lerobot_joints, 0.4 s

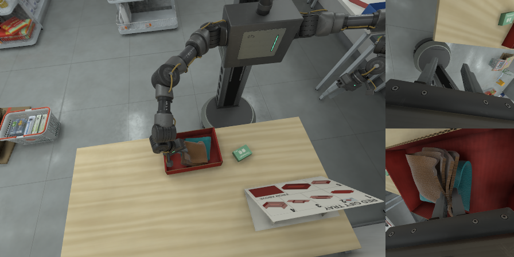R joints 100 43 -134 52 -59 58 -83, 578 -463 69, -8 49 -87, 14 -86 -50, 11. L joints 127 66 -116 123 -63 31 -23, 423 309 221, 2 -47 -88, 3 -88 47, 50. Torso joints 680. Base. Camera 921 -436 995, -45 3 -89, 12 99 -2
{"right_j1.pos": 100.2, "right_j2.pos": 43.1, "right_j3.pos": -134.4, "right_j4.pos": 52.1, "right_j5.pos": -59.4, "right_j6.pos": 57.9, "right_j7.pos": -83.4, "right_grip.pos": 10, "left_j1.pos": 127.3, "left_j2.pos": 65.7, "left_j3.pos": -115.7, "left_j4.pos": 123.0, "left_j5.pos": -62.6, "left_j6.pos": 30.6, "left_j7.pos": -23.1, "left_grip.pos": 45, "t1.pos": 679.7, "forward.pos": 0.0, "left.pos": 0.0, "turn_left.pos": 0.0}

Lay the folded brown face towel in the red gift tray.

{"right_j1.pos": 98.2, "right_j2.pos": 46.7, "right_j3.pos": -127.5, "right_j4.pos": 56.0, "right_j5.pos": -62.9, "right_j6.pos": 50.4, "right_j7.pos": -84.0, "right_grip.pos": 7, "left_j1.pos": 127.1, "left_j2.pos": 65.8, "left_j3.pos": -115.8, "left_j4.pos": 123.1, "left_j5.pos": -62.5, "left_j6.pos": 30.4, "left_j7.pos": -23.2, "left_grip.pos": 45, "t1.pos": 681.6, "forward.pos": 0.0, "left.pos": 0.0, "turn_left.pos": 0.0}
